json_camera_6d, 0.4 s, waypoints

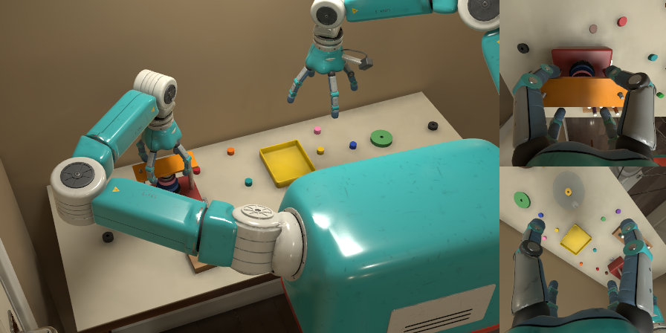R 158 -161 1460, 0 70 71, -96 20 -19, 126, tips 0 -73 123, 72 0 123, 0 72 123, -72 0 123. L -189 -5 1511, 1 70 71, 42 -65 64, 87, tips 0 50 123, 50 0 123, 0 -51 123, -51 0 123. Base. Camera 1230, 0 -70 -71
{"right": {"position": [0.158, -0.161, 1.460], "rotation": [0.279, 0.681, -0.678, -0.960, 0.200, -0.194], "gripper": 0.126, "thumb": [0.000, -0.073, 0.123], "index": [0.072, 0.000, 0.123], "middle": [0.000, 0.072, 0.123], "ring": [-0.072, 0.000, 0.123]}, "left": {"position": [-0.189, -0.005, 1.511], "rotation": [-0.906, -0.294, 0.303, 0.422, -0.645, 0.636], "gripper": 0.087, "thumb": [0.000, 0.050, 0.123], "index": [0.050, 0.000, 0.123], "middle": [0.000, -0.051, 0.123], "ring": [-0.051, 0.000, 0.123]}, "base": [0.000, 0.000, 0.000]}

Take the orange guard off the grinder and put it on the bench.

{"right": {"position": [0.158, -0.161, 1.460], "rotation": [0.279, 0.681, -0.677, -0.960, 0.200, -0.194], "gripper": 0.126, "thumb": [0.000, -0.073, 0.123], "index": [0.072, 0.000, 0.123], "middle": [0.000, 0.072, 0.123], "ring": [-0.072, 0.000, 0.123]}, "left": {"position": [-0.189, -0.004, 1.512], "rotation": [-0.908, -0.291, 0.302, 0.419, -0.647, 0.637], "gripper": 0.056, "thumb": [0.000, 0.029, 0.120], "index": [0.022, 0.000, 0.119], "middle": [0.000, -0.022, 0.118], "ring": [-0.022, 0.000, 0.118]}, "base": [0.000, 0.000, 0.000]}
